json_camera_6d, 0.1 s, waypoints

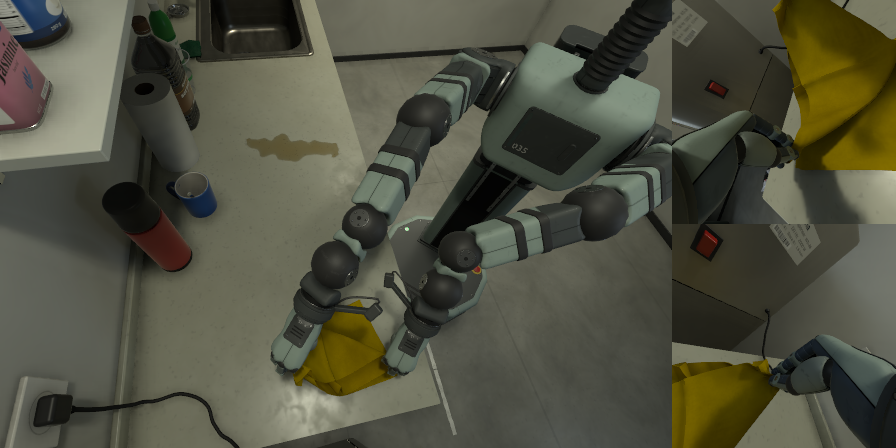R -70 236 554, -17 63 76, -50 60 -62, 0, tips 11 33 105, 15 43 106, 3 41 106, -10 38 102. L 108 270 661, -9 54 84, 45 -73 52, 0, tips 13 -36 105, 19 -44 106, 3 -42 105, -10 -38 103. Camera 755, 7 -49 -87
{"right": {"position": [-0.070, 0.236, 0.554], "rotation": [0.847, 0.486, -0.216, -0.504, 0.603, -0.618], "gripper": 0.000, "thumb": [0.011, 0.033, 0.105], "index": [0.015, 0.043, 0.106], "middle": [0.003, 0.041, 0.106], "ring": [-0.010, 0.038, 0.102]}, "left": {"position": [0.108, 0.270, 0.661], "rotation": [-0.887, -0.427, 0.174, 0.452, -0.728, 0.516], "gripper": 0.000, "thumb": [0.013, -0.036, 0.105], "index": [0.019, -0.044, 0.106], "middle": [0.003, -0.042, 0.105], "ring": [-0.010, -0.038, 0.103]}}

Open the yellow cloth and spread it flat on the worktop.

{"right": {"position": [-0.069, 0.237, 0.554], "rotation": [0.853, 0.479, -0.206, -0.493, 0.614, -0.616], "gripper": 0.000, "thumb": [0.014, 0.051, 0.098], "index": [0.016, 0.031, 0.101], "middle": [0.004, 0.037, 0.103], "ring": [-0.010, 0.038, 0.102]}, "left": {"position": [0.108, 0.270, 0.661], "rotation": [-0.894, -0.414, 0.168, 0.438, -0.736, 0.516], "gripper": 0.000, "thumb": [0.014, -0.052, 0.099], "index": [0.017, -0.033, 0.101], "middle": [0.004, -0.037, 0.103], "ring": [-0.010, -0.039, 0.102]}}
